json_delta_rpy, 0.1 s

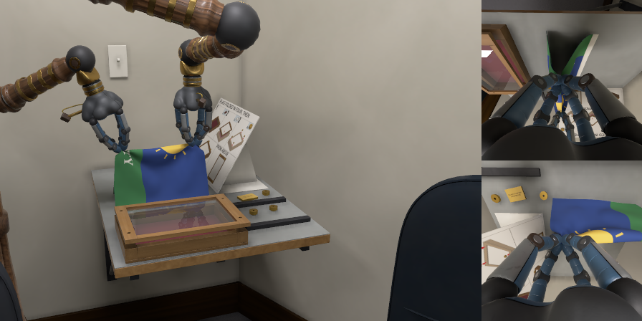R 547 -409 197, 1 0 -100, 14 99 0, 5, tips 0 -13 179, 11 1 180, 0 12 180, -10 -1 179. L 405 -216 197, 20 -26 -94, 16 96 -23, 3, tips 0 11 179, 10 0 180, -2 -12 179, -9 0 178. Base. Camera -886 -980 587, 92 26 -29, 28 -96 1

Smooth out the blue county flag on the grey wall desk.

{"right": {"position": {"x": -15.9, "y": -11.9, "z": 10.2}, "grip": 0.00}, "left": {"position": {"x": -15.8, "y": -11.6, "z": 9.6}, "rotation": {"roll": -0.9, "pitch": -0.8, "yaw": -0.2}, "grip": 0.00}}
